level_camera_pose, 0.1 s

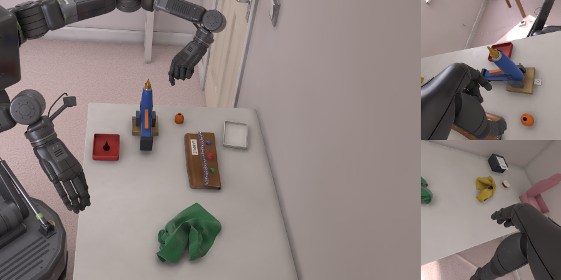R -204 1013 916, 0 100 0, 78 0 -63, 96, tips 15 -12 123, 21 106 124, 4 106 125, -13 107 122, -28 104 102. L 47 1122 1557, -1 100 0, 72 0 69, 38, tips 15 -10 124, 15 -83 125, 6 -44 74, -10 -41 66, -22 -39 59. Base. Camera 1316, 9 66 74, 99 -13 0
R449753479500600500578500437096t500500500i500500500m500500500r500500500l500500500 L512781639499600500572500569038t500500500i500500500m500500500r500500500l500500500 B500500500

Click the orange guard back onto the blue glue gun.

L514794640500600500544500590038t501499500
